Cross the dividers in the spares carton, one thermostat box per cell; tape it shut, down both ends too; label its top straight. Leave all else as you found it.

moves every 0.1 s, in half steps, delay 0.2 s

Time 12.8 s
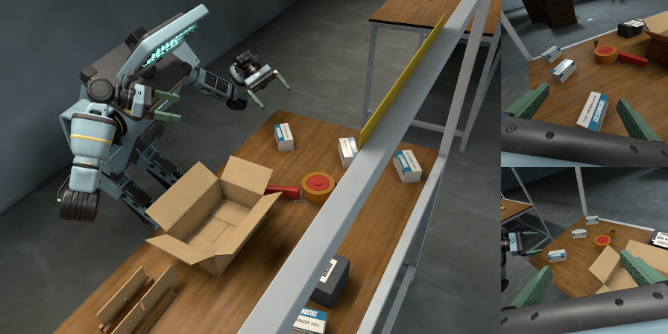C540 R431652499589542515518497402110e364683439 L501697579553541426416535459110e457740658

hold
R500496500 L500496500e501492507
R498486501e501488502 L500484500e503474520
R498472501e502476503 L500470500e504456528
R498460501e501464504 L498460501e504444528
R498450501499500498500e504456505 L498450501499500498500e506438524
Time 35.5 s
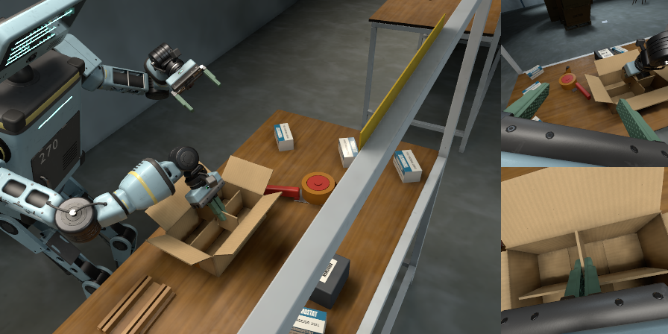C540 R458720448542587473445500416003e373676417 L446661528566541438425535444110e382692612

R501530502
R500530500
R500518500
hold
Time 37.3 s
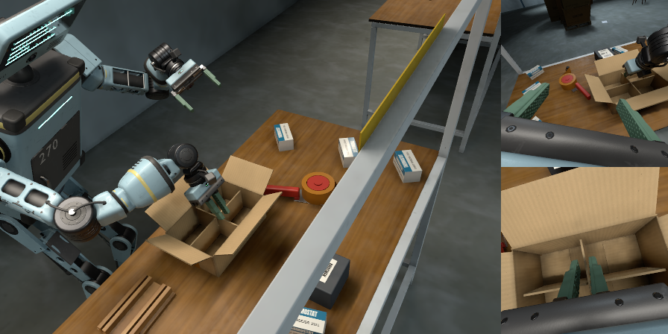C540 R458710448542586473446500416016e375671416 L446661528566541438425535444110e382692612

R500454500
R500478500
hold
R500500500
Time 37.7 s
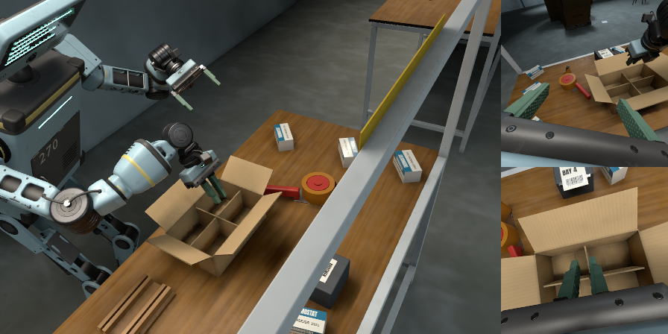C540 R458697448542587473445500416016e376666416 L446661528566541438425535444110e382692612

hold
hold
B505502498
B515506495
B525510492
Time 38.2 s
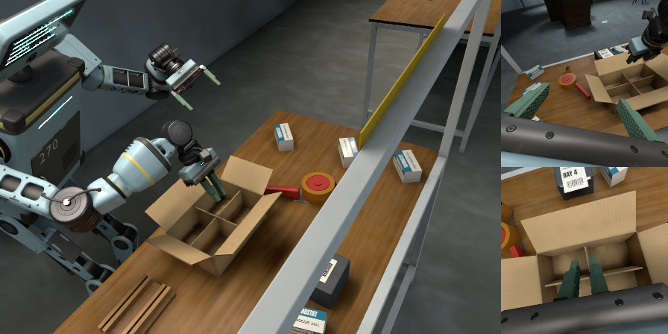C540 R458696448542586473445500416016e377666416 L446661528566541437425535444110e383692612

B535514489
B543517486
R503502500 B550519484
B556521482
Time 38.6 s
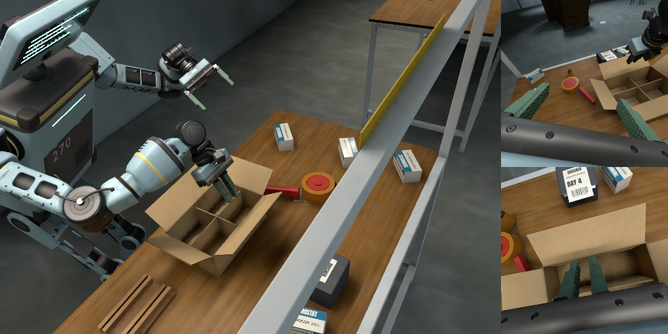C540 R471696446541587471443500418016e389666416 L462661526564541435423535446110e401692612

B559522481
B561523480
B561523480
B559522480
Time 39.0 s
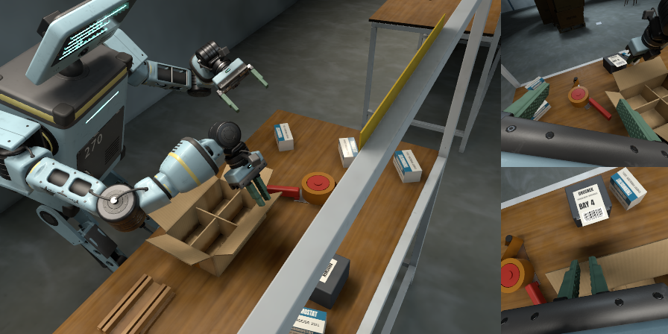C540 R495697439539587469438500422016e411666415 L490661520560541432420535451110e435692609

B556521481
B551519483
B544517486
B535514488
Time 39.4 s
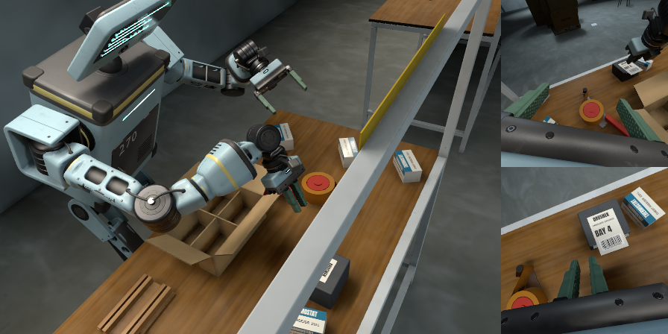C540 R517697432537587467434500425016e432666412 L518662513556541428418535456110e467692605

B526510491
B517506494
B507503498
hold
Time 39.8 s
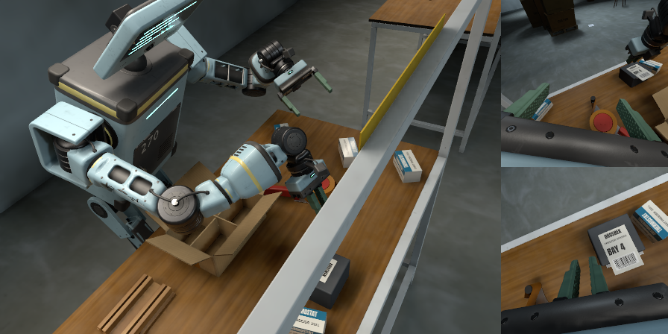C540 R528697428536587466431500427016e442666410 L531662508554541427416535458110e483692602

hold
hold
hold
hold
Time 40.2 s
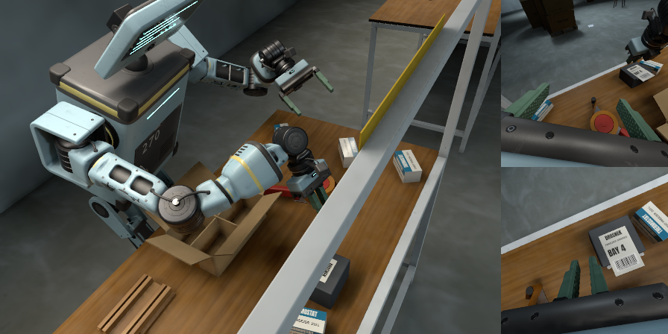C540 R528696428537587466431500427016e442666410 L530661509554541427416535458110e483692602

hold
hold
R487502470501492502540
R474506437500484503540
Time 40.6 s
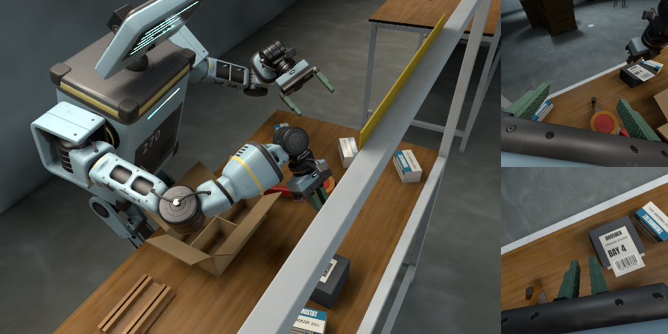C540 R528697428537587466431500427016e442666410 L531661508554541427416535458110e483692602

R462508408499478506540
R454508392501474507538
R452508386501474507500
R452510386501472507500
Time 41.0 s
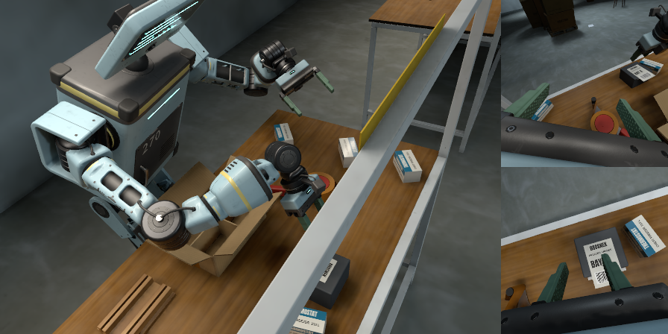C540 R521698409538588472444498417069e430667396 L531661508554541427416535458110e483692602

R453510387501472507500
R455508390501474504500
R463506413501478504500
R472504438500484503500
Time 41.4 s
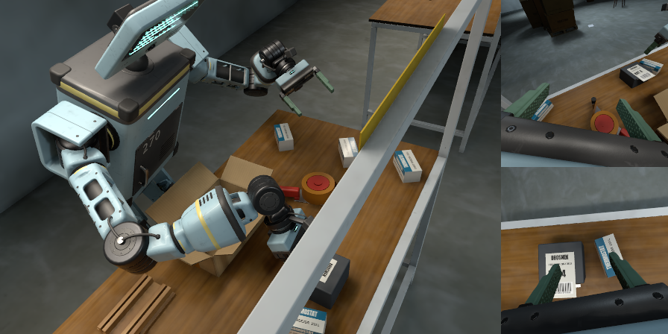C540 R511700384539590480462496407078e415666383 L531661508554541427416535458110e483692602

R488504469500492503500
R497502490
hold
hold
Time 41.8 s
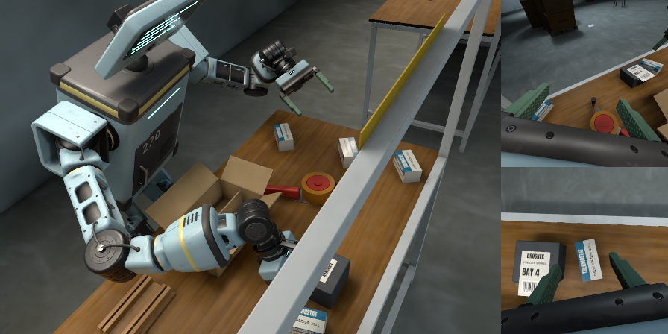C540 R507701376539591484470496405078e410665380 L531661508554541427416535458110e483692602

R500528500503500508500
R499558498509500518500
R499586496514502527500
R498598494515502529500
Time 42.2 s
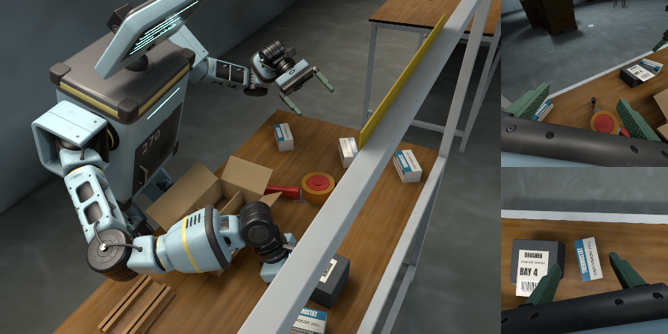C540 R507707375532594486470497405078e413667382 L530661508554541427416535458110e483692602

R498588497512500521500
R497568500506500511500
R497550500
R499538498500500500500
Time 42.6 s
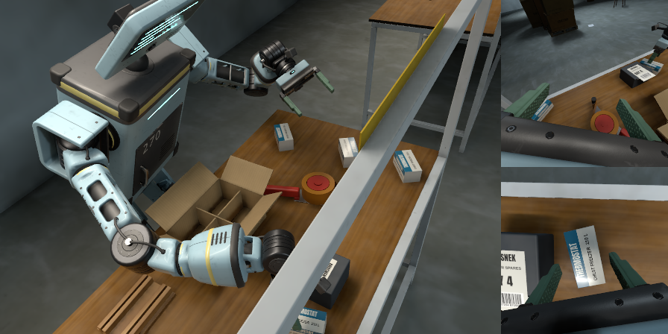C540 R506726375517598495469500405078e421671388 L531661508554541427416535458110e483692602

R500522500
hold
hold
hold
